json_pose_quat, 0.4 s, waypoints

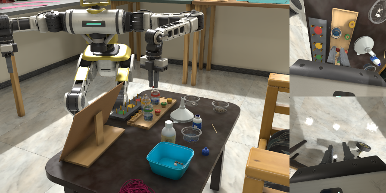R 361 -339 173, 0 0 -100, -86 -51 0, 30. L 389 313 119, 2 0 -100, 48 88 0, 14. Base. Camera 1608 360 586, -92 -7 -39, -7 100 -1
{"right": {"position": [0.361, -0.339, 0.173], "rotation": [0.001, 0.868, -0.497, 0.003], "gripper": 0.030}, "left": {"position": [0.389, 0.313, 0.119], "rotation": [0.008, 0.246, 0.969, 0.001], "gripper": 0.014}, "base": [0.000, 0.000, 0.000]}

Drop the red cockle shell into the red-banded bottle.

{"left": {"position": [0.349, 0.321, 0.121], "rotation": [0.004, 0.246, 0.969, -0.002], "gripper": 0.012}, "base": [0.000, 0.000, 0.001]}
